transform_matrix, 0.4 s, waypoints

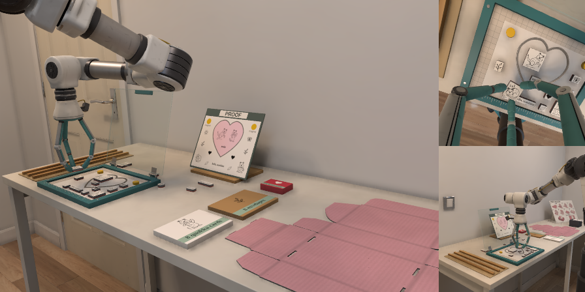R 353 -232 69, -1 0 -100, -89 -46 1, 30, tips 0 -18 199, 21 12 199, -19 10 200. Base. Camera -887 -423 394, 95 -20 -23, -22 -98 -4
matrix: 0.464 -0.886 -0.009 0.353 -0.886 -0.464 -0.005 -0.232 0.000 0.011 -1.000 0.069; gripper: 0.030; thumb: 0.000 -0.018 0.199; index: 0.021 0.012 0.199; middle: -0.019 0.010 0.200
base: 0.000 0.000 0.000

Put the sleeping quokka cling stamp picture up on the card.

matrix: 0.585 -0.811 0.007 0.377 -0.811 -0.585 -0.003 -0.187 0.007 -0.004 -1.000 0.044; gripper: 0.016; thumb: 0.000 -0.015 0.198; index: 0.014 0.009 0.197; middle: -0.011 0.006 0.197
